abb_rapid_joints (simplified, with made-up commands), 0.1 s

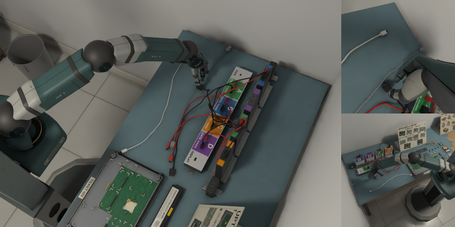R joints 32 67 61 32 -39, 625 -368 44, -35 -23 -91, 93 1 -36, 10, tips 15 29 124, 15 65 126, 6 44 74. Torso joints 686. Base. Camera -116 -764 1431, 35 28 -89, 49 -87 -7
MoveAbsJ [32.3,67.0,61.2,32.1,-39.1], v10, fine, tool0;
g_MoveTo 10.0;
Set_thumb [15.2,29.4,124.0];
Set_index [15.4,65.3,126.2];
Set_middle [6.2,43.6,74.4];
Set_torso [685.6];
Set_base [0.0,0.0,0.0];

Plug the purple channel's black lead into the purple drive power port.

MoveAbsJ [32.5,67.2,61.5,31.4,-39.1], v30, fine, tool0;
Set_thumb [15.1,29.5,124.0];
Set_index [15.7,65.5,126.0];
Set_middle [6.1,43.5,74.5];
Set_base [0.1,0.0,0.0];
